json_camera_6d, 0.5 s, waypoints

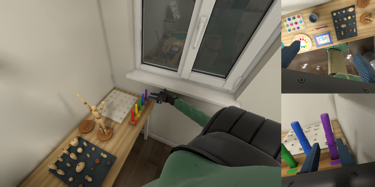R 92 17 1072, -89 -19 42, 44 -61 65, 34. L -549 -24 168, 0 72 69, 80 -41 43, 110. Base. Head -37 43. Camera 1651, 0 -72 -69
{"right": {"position": [0.092, 0.017, 1.072], "rotation": [-0.132, -0.764, -0.631, 0.444, -0.615, 0.652], "gripper": 0.034}, "left": {"position": [-0.549, -0.024, 0.168], "rotation": [-0.597, -0.554, 0.580, 0.802, -0.411, 0.433], "gripper": 0.110}, "base": [0.000, 0.000, 0.000], "head": [-0.640, 0.759]}

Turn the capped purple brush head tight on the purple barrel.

{"right": {"position": [0.093, 0.016, 1.077], "rotation": [-0.122, -0.758, -0.641, 0.445, -0.619, 0.647], "gripper": 0.034}, "left": {"position": [-0.549, -0.023, 0.167], "rotation": [-0.597, -0.555, 0.579, 0.802, -0.411, 0.433], "gripper": 0.110}, "base": [0.000, 0.000, 0.000], "head": [-0.639, 0.759]}
